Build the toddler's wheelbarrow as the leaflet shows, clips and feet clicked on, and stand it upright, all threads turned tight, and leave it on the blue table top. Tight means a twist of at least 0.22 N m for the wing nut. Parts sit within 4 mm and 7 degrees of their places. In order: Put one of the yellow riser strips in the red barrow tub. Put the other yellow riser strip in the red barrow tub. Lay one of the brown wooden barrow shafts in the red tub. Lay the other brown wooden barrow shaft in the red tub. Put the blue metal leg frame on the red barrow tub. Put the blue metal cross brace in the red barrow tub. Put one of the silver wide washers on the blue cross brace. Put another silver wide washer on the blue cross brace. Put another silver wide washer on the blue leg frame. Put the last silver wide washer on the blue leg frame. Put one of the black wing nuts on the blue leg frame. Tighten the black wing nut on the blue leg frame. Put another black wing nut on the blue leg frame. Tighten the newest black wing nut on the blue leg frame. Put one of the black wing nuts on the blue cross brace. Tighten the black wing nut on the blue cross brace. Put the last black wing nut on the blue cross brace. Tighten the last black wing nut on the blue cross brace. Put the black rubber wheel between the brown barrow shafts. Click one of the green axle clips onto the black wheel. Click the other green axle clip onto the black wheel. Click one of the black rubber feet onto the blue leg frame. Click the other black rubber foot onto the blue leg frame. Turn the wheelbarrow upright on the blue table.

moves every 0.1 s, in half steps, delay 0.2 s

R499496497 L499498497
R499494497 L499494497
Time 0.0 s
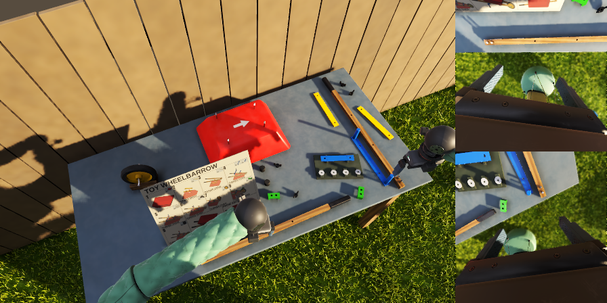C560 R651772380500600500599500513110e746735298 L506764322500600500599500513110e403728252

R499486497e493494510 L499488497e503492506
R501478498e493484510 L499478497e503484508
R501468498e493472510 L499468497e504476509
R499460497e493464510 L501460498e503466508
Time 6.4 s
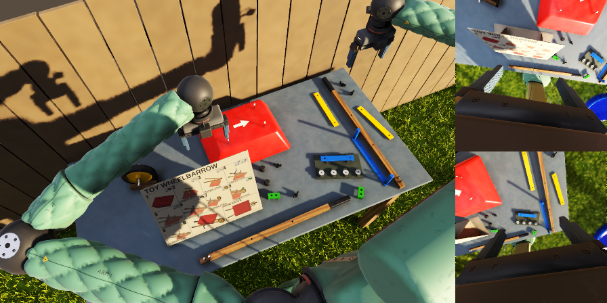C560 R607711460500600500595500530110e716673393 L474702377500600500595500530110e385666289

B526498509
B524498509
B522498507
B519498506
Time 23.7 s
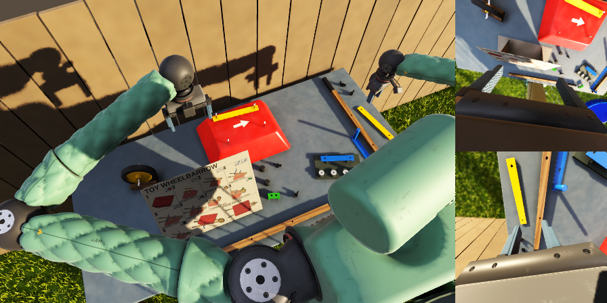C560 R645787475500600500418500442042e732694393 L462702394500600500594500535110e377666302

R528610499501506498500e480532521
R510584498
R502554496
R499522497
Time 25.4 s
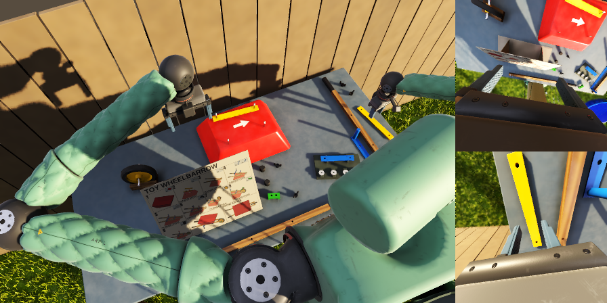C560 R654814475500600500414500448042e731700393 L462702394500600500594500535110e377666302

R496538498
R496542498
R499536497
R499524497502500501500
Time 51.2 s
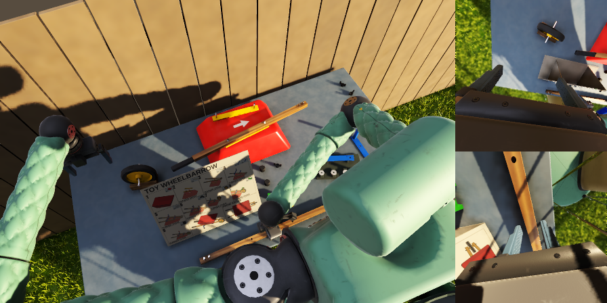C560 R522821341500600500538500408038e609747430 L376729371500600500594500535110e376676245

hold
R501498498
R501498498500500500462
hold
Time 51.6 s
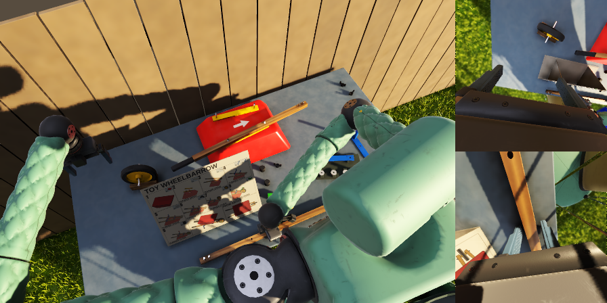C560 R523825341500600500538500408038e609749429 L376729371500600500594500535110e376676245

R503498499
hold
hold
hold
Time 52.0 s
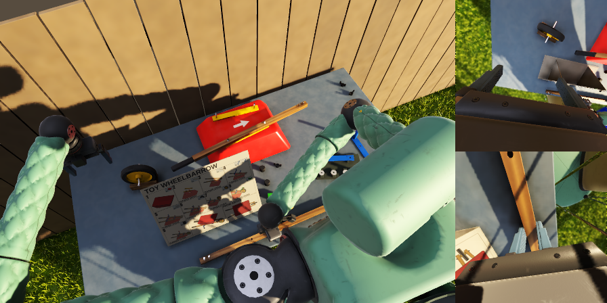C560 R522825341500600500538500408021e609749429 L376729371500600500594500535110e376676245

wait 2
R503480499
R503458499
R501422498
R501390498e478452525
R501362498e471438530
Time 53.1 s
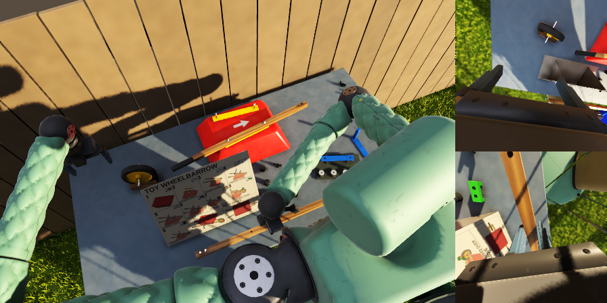C560 R522795341500600500538500407021e605737435 L376729371500600500594500535110e376676245

R500352509500508500500e472426524
R497366532500522500500e494432524
R492382554500536500500e517428527
R489416573500548500500e537406533
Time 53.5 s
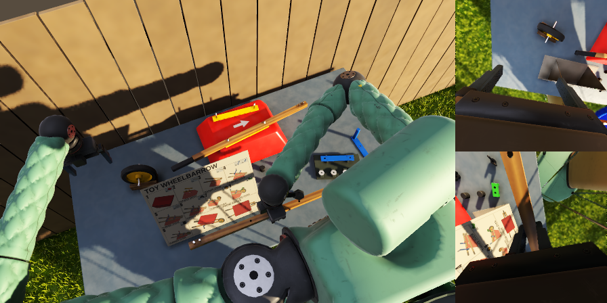C560 R522765342500600500536500407021e598722440 L376729371500600500594500535110e376676245

R487452581500554500500e550420529
R485476585502556501500e556460518
R485490580502556501500e553494507
R486496583500556500500e552498505
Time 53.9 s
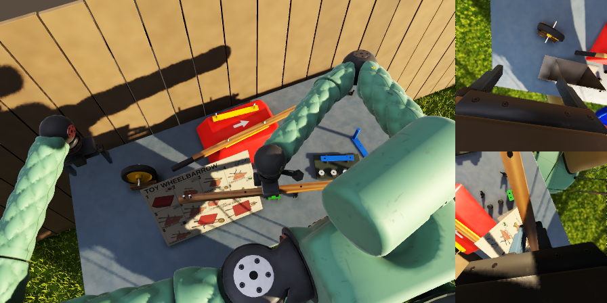C560 R520747356500600500503500400021e605705447 L376729371500600500594500535110e376676245

R486498583500556500500e546502502
R485498585502556501500e540502501
R487496581502554501500
R487496581500554500500
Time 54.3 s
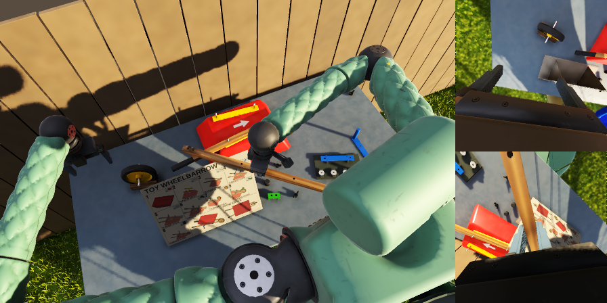C560 R516746374500600499461500408021e616704448 L376729371500600500594500535110e376676244

R486496583500556500500
R487498581500558500500
R488496584500558500500
R487496581500556500500
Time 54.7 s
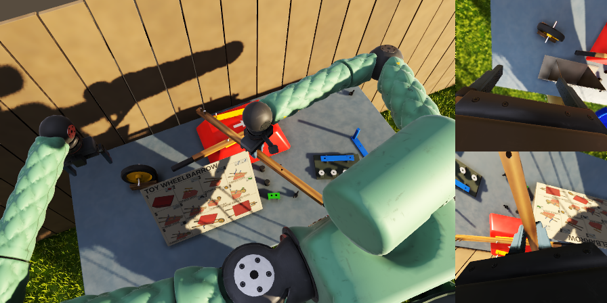C560 R512746391500600500428500431021e624705448 L376729371500600500594500535110e376676244

R486496583502556501500
R486496583502556501500
R487496581500554500500
R487496581500556500500
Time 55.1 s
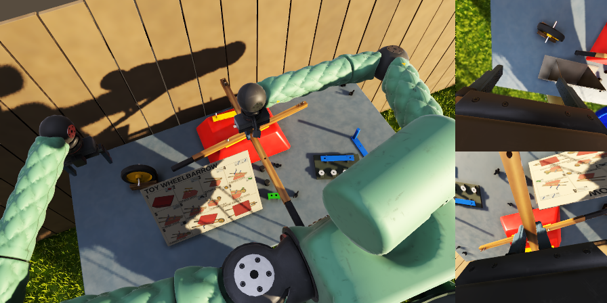C560 R508746409500600500405500468021e628705448 L376729371500600500594500535110e377676244

R487496581500556500500
R487496581500554500500e486496501
R488496584500554500500
R486494583502556501500
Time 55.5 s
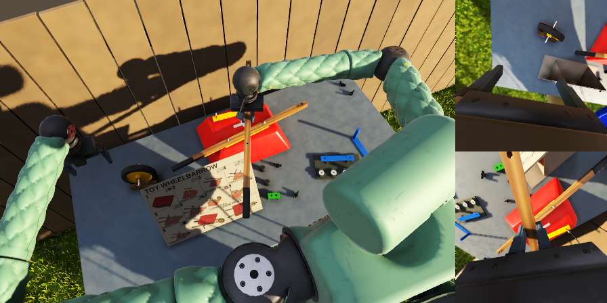C560 R505746427500600500400500509021e629706448 L376729371500600500594500535110e377676244

R487496581502556501500
R486496583500556500500
R487496581500554500500
R487498586502556501500
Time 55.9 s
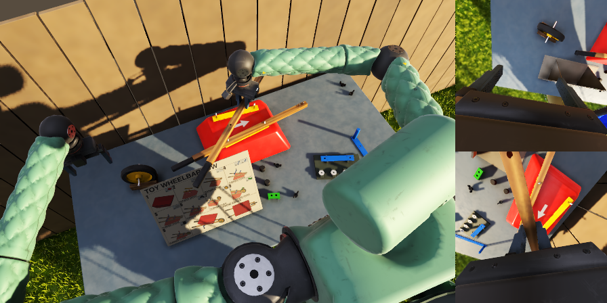C560 R501746445500600500413500550021e627705448 L376729371500600500594500535110e377676244

R488506584502556501500
R486526587500560500500
R485554585500558500500
R490592567502544501500 L503496499
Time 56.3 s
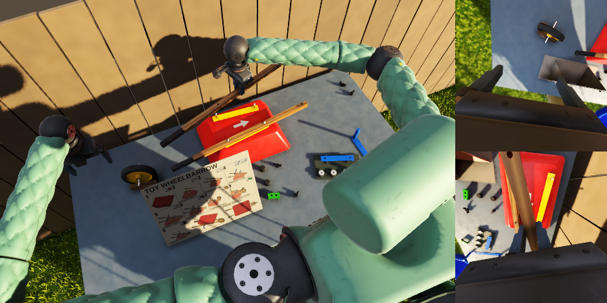C560 R498747463501600500441500581021e623705448 L376729371500600500594500535110e377676244

R494620542502528501500
R500632521501514503500e475578475
R502618505e479572475
R502590496
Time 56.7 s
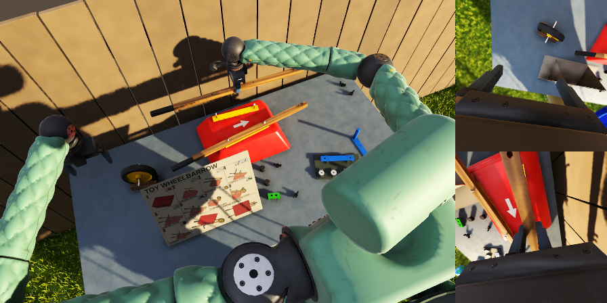C560 R495765478501600499472501596021e618714446 L376729371500600500594500535110e377676244

R500552496
R502522496502500501500
hold
R504498497
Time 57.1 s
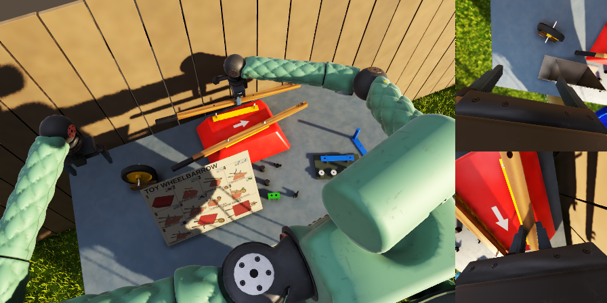C560 R495785479500600500473500596021e617724442 L376728371500600500594500535110e377676244

hold
hold
hold
R505498487
R509500475
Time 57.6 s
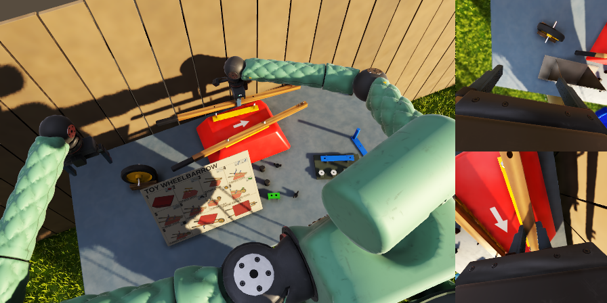C560 R495786479500600500474500596021e617725442 L376729371500600500594500535110e377676244

R509502475
R507502483
R505506491
R502510496
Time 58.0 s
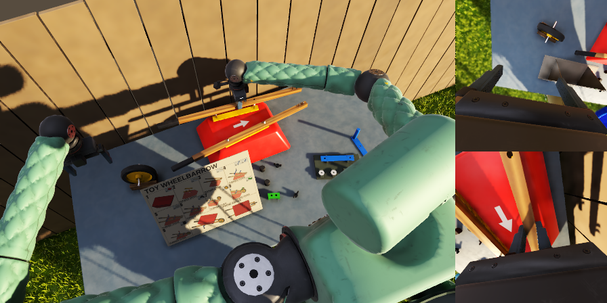C560 R496787475500600500474500596021e619726442 L376728371500600500594500535110e377676244

R501506498
hold
hold
hold
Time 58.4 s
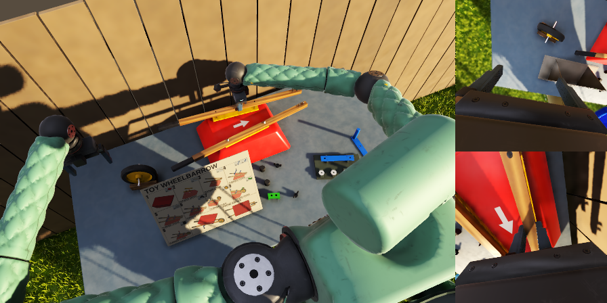C560 R496789474500600500474500596021e619727441 L376729371500600500594500535110e377676244

hold
R503504499
R503514499
R501522498
R501522498
R503522499
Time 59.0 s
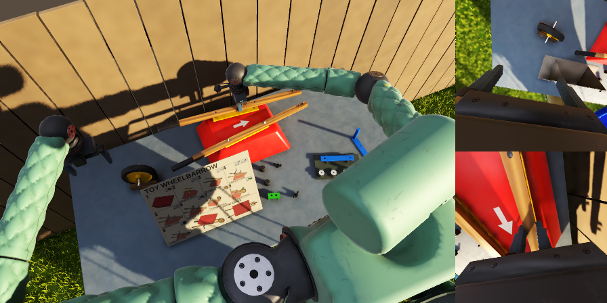C560 R496791474500600500474500596021e619728441 L376728371500600500594500535110e377676244

R503516499
R503508499
R504502497
hold
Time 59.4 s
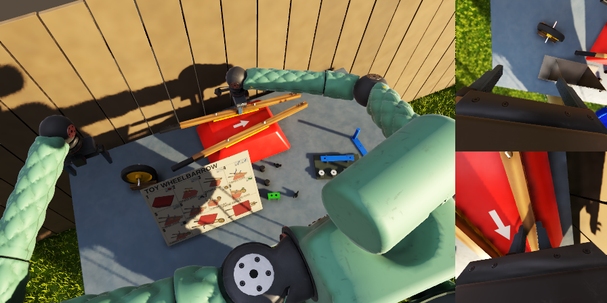C560 R496796474500600500474500596021e618730440 L376729371500600500594500535110e377676244

hold
R503490499
R503480499
R503466499
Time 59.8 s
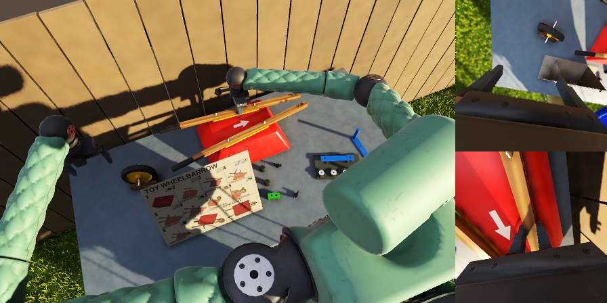C560 R496796474500600500474500597021e618730440 L376729371500600500594500535110e377676244

R504460497
R504458497
R503460499
R500464504
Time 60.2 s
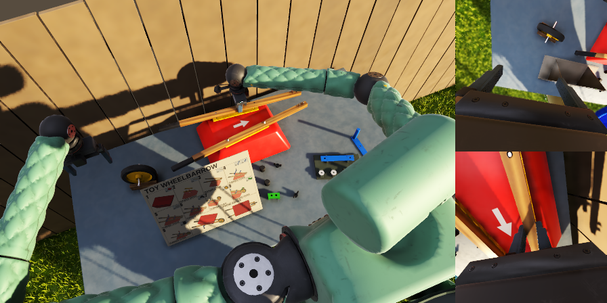C560 R496791474500600500474500596021e619728441 L376729371500600500594500535110e377676244

R498472512
R497482519
R496492520
R498496512
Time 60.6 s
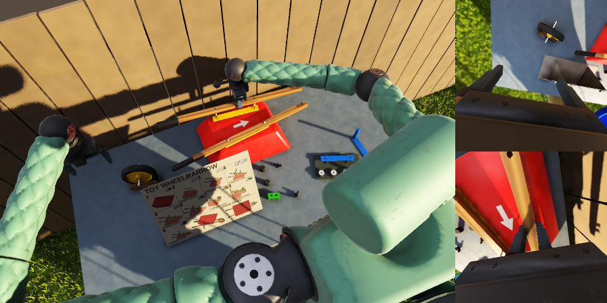C560 R496784475500600500474500596021e619725442 L376728371500600500594500535110e377676244

hold
hold
hold
R505502491
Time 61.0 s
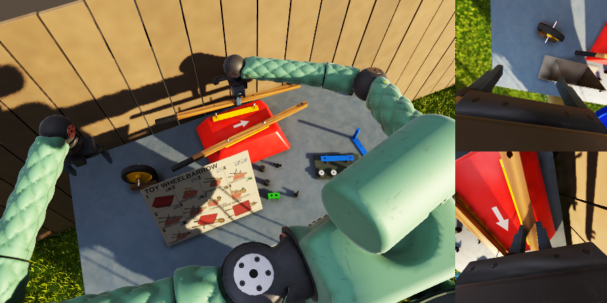C560 R495784478500600500474500596021e617724442 L376729371500600500594500535110e377676244

R508508484
R508512480
R508512480
R506510485
